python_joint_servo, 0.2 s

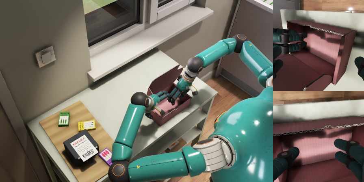R joints 101 51 -68 118 83 -79 1, 435 -12 89, 12 23 -97, 1 97 24, 57, tips 0 -40 146, 12 33 147, -12 35 146. L joints 63 71 -28 123 99 -67 -29, 439 112 133, 9 -65 -75, 1 76 -65, 120, tips 0 69 146, 12 -67 147, -12 -67 147. Torso joints 409. Base. Camera -142 800 1242, 49 -45 -75, -66 -75 2
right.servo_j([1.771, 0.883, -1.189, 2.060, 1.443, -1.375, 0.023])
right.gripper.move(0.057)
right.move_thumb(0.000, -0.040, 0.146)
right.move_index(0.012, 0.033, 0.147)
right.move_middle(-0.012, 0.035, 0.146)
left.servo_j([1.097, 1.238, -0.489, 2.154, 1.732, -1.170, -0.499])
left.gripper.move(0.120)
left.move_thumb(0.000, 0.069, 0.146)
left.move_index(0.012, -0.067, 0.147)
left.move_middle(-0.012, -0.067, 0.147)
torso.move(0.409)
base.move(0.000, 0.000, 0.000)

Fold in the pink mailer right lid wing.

right.servo_j([1.754, 0.913, -1.171, 2.078, 1.450, -1.354, 0.010])
right.gripper.move(0.036)
right.move_thumb(0.000, -0.028, 0.146)
right.move_index(0.012, 0.021, 0.147)
right.move_middle(-0.012, 0.023, 0.147)
left.servo_j([1.129, 1.227, -0.513, 2.162, 1.704, -1.189, -0.464])
left.gripper.move(0.121)
left.move_thumb(0.000, 0.070, 0.145)
left.move_index(0.012, -0.068, 0.146)
